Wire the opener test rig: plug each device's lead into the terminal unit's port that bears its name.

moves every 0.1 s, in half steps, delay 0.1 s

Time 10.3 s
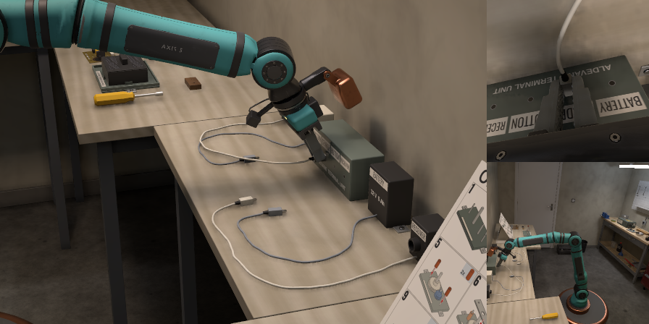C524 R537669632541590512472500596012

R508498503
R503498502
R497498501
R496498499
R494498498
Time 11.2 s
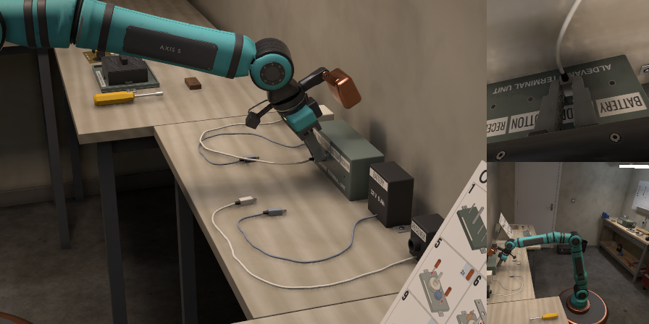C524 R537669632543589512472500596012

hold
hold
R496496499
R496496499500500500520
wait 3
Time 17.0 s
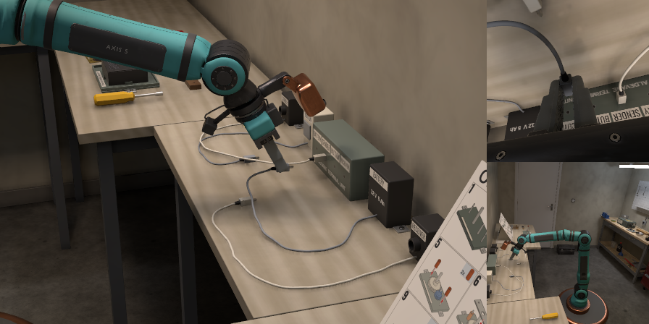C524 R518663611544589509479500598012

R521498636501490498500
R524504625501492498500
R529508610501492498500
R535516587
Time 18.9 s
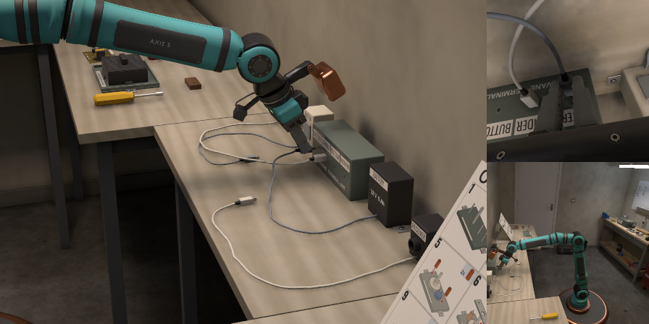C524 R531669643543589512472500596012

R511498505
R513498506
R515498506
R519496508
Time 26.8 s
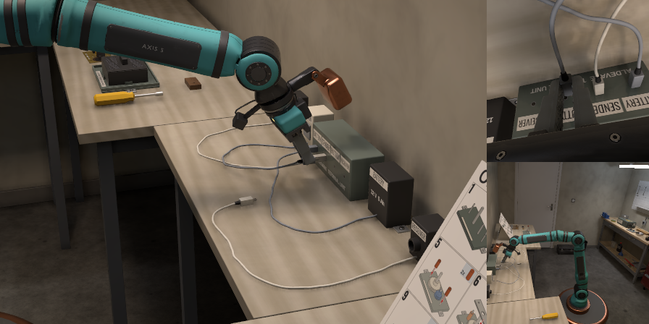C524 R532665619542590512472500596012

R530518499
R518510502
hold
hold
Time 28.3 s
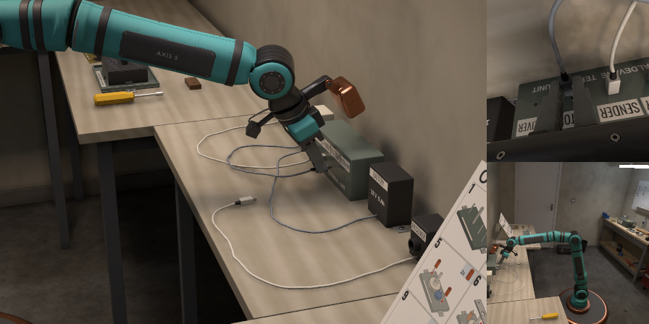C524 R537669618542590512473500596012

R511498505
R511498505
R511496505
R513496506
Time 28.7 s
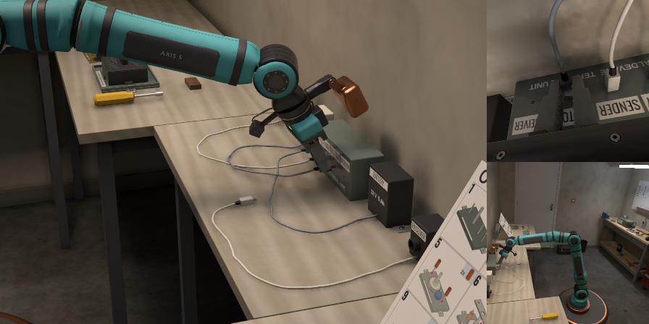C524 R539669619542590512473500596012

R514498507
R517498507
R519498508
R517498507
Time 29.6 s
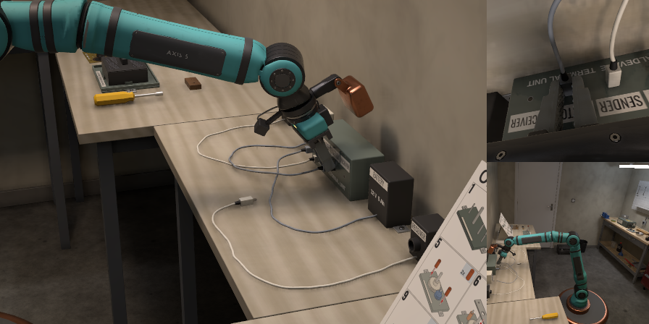C524 R541669620541590512473500596012

R493498500
hold
hold
R494496501
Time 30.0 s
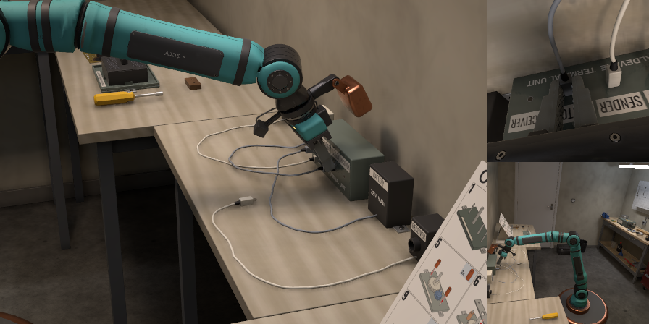C524 R541669620543589512473500596012

R496496502500498500520
hold
hold
hold
R496496499
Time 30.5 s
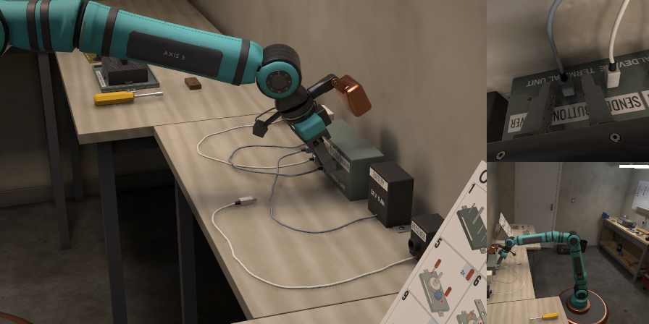C524 R541669620543589512472500596032

R488480497
R476462493
R449444482
R423442472
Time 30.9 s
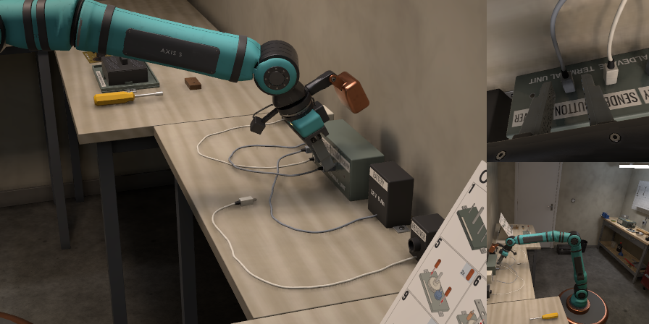C524 R539666619543590512472500596032

R400460459500498500500
R385486448499496502500
R380510442499494502500
R378520441499492502500
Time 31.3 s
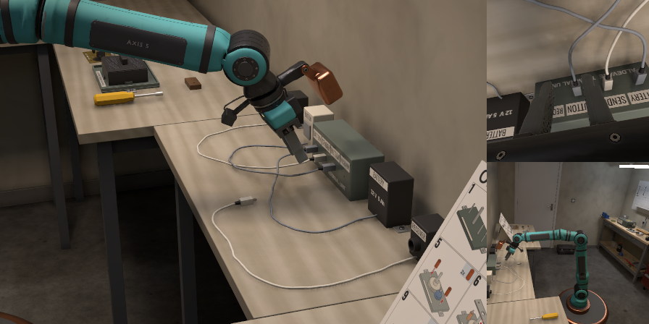C524 R523660612543590513471500596032

R381522443499492502500
R388520448499492502500
R402518455501492503500
R417516463
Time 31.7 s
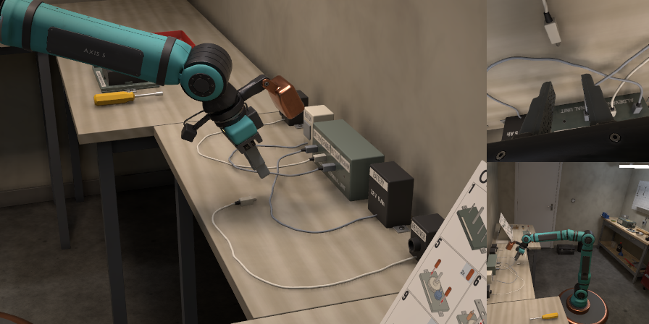C524 R505664604542590515466500594032

R437512472499496502500
R453508480
R472502488500498500500
hold
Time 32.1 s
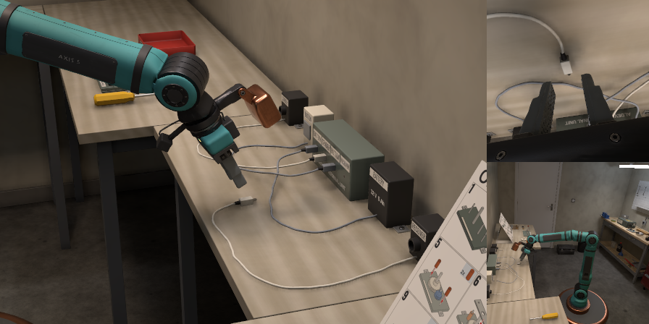C524 R495666599541590515464500593032

hold
hold
hold
R505512503
R511526505
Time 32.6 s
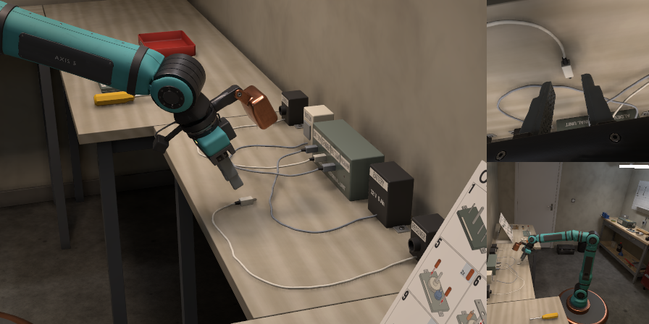C524 R494667599541590516464500593032

R516538508
R518542510
R516538508
R514534507
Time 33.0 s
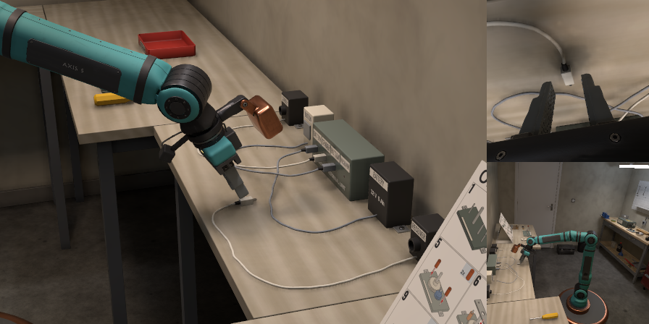C524 R497673600540590516464500593032

R511526505
R507520505
hold
hold
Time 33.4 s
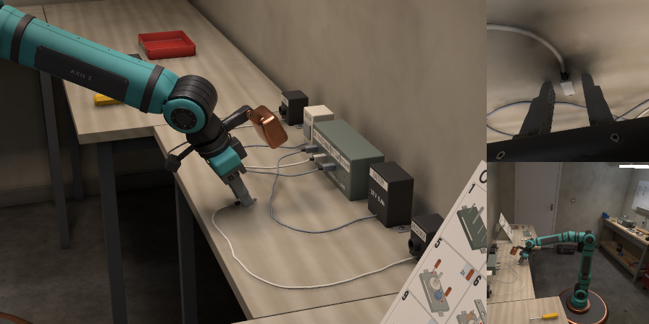C524 R499677601540590516464500593032

hold
R499498502500500500468
hold
hold
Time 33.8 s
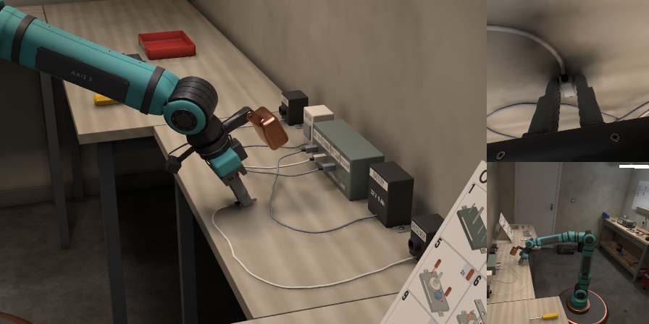C524 R499678601540590516464500593013

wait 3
R506478502
R517456504
R537430506498502499500
R555420508498504499500
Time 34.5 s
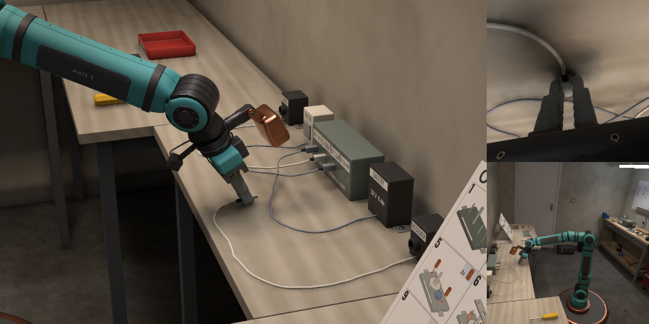C524 R500676601540590516464500593012

R581430512500506500500
R602450514500508500500
R615474516500508500500
R617492517501508498500
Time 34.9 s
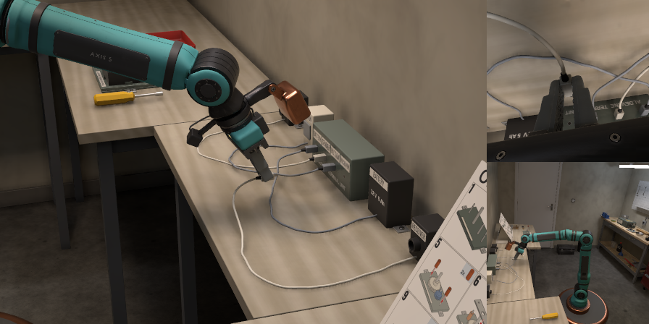C524 R512665602541590515466500594012

R610504517499508497500
R597512518
R581516516499506497500
R563520514
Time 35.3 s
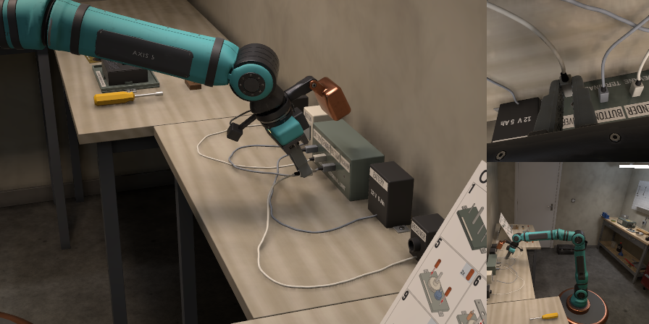C524 R530665604541590513471500596012

R545518512
R530516509
R517508507
hold
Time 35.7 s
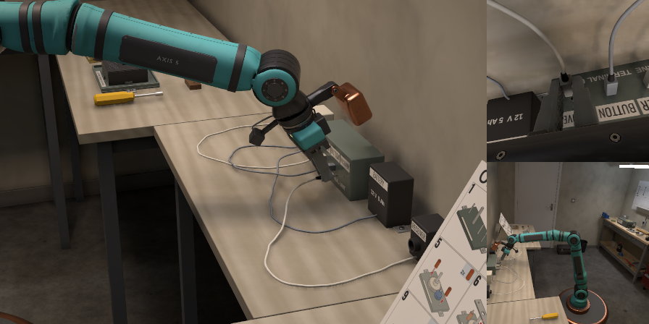C524 R539668606542590512472500596012

hold
hold
hold
R502496501
R505496503
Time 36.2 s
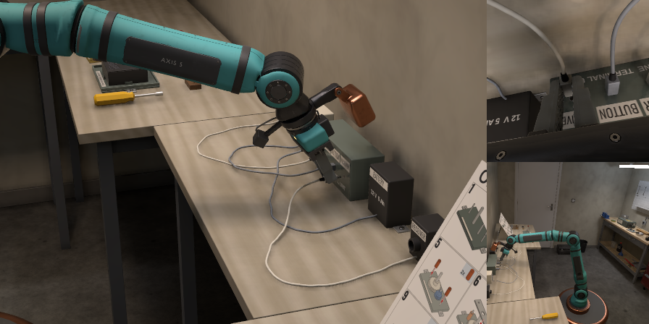C524 R540669607542590512472500596012

R508496503
R509498504
R511496505
R511496505
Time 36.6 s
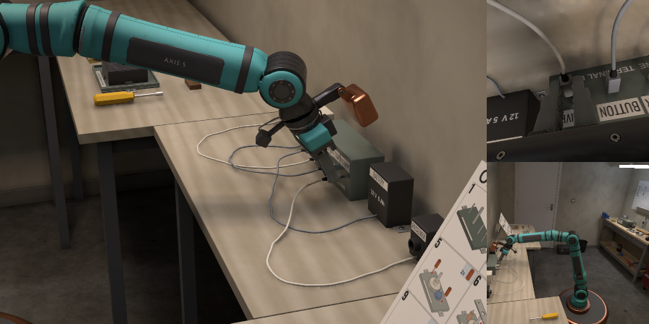C524 R542669607542590512472500596012

R513496506500500500500
R514496505
R515496506
R517498507
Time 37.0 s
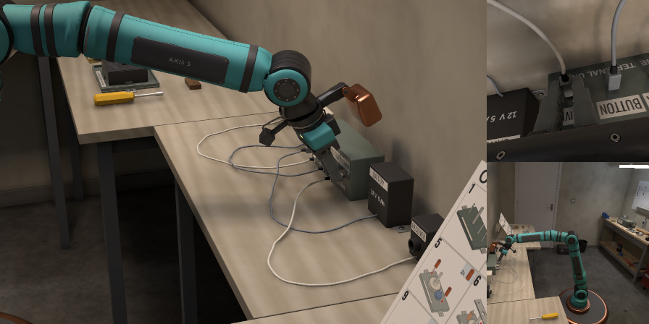C524 R543669607541591512472500596012

R519498508
hold
R509496504
R505496503
R502496501
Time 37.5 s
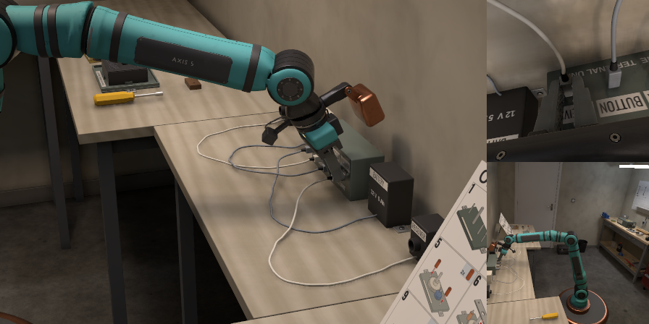C524 R544669608540591512472500596012

R497496501
R496496499
hold
R494496501
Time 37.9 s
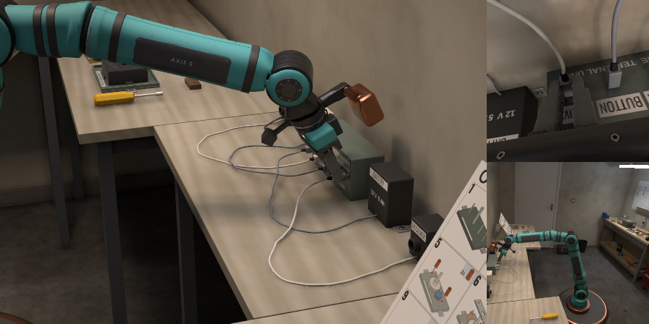C524 R544669608541590512472500596012

hold
hold
R494496501500500500520
hold
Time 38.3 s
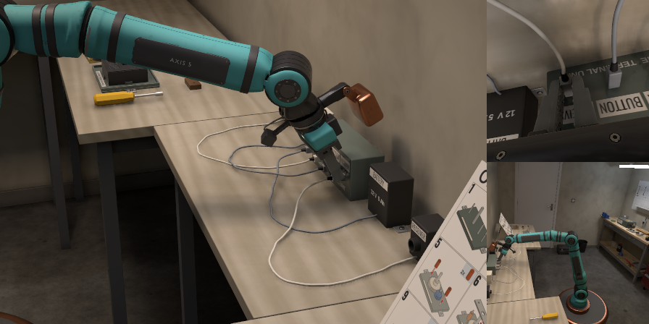C524 R544669608542590512472500596012

hold
hold
R497496501
R491480499
R478462497500500500540
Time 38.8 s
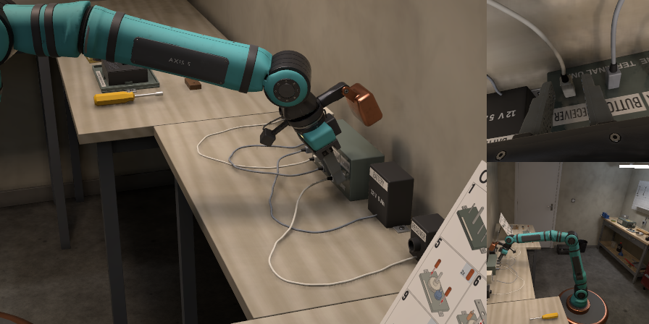C524 R544669608542590512472500596032

R455438498500500500540
R433424503500500500540
R412422512500500500540
R395432523500500500537
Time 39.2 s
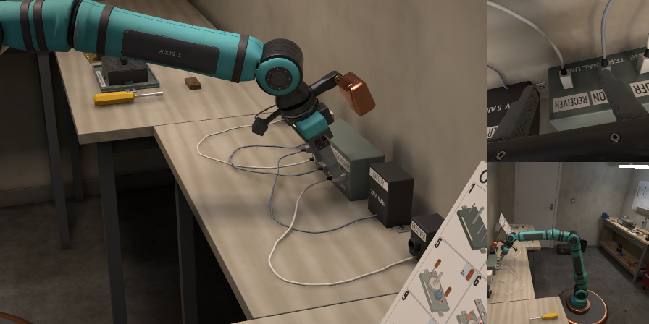C524 R539661607542590512472500596073

R390446529
R392456531
R406466528501500498500
R421472524
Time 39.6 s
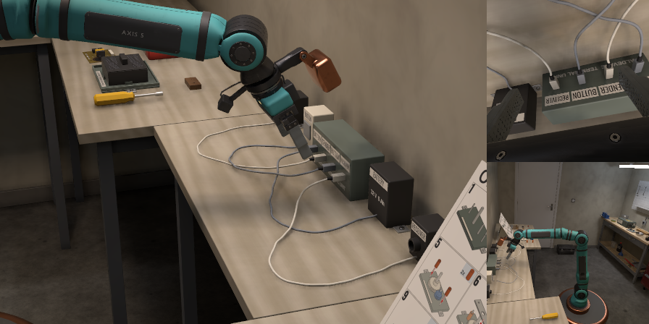C524 R522652611542590512472500596110

R439478519
R457484514
R473490508
hold
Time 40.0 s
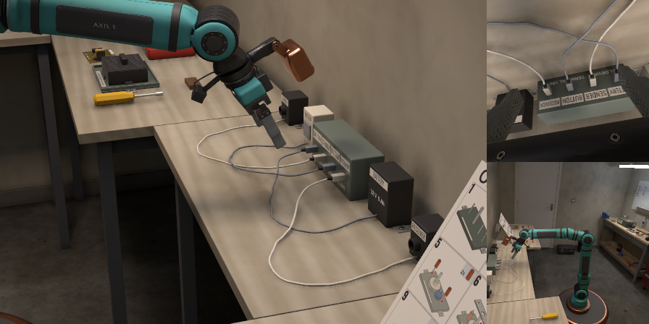C524 R511649615543589512472500596110

hold
R496496502
hold
hold
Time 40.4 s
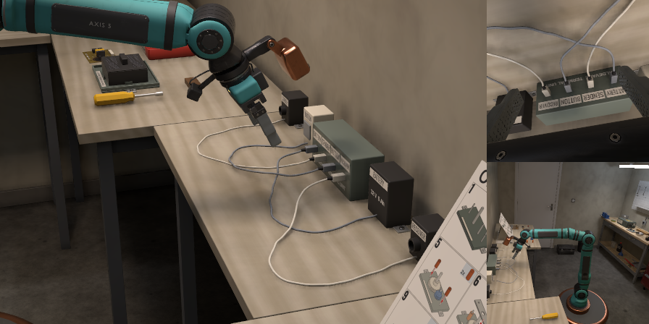C524 R510648615543590513472500596110

hold
hold
hold
hold
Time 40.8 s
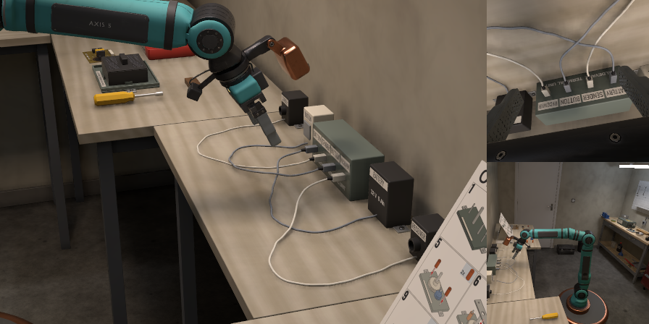C524 R510648615543590513472500596110

hold
hold
hold
hold
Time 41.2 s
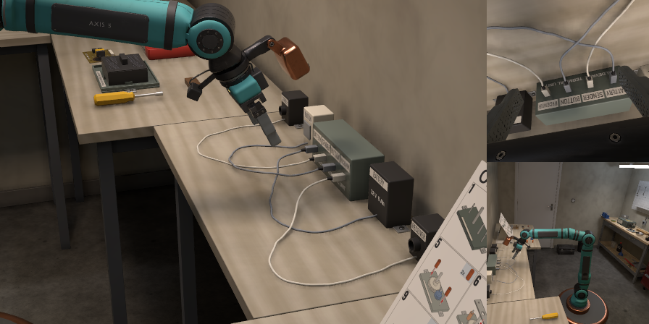C524 R510648615543590513472500596110

done
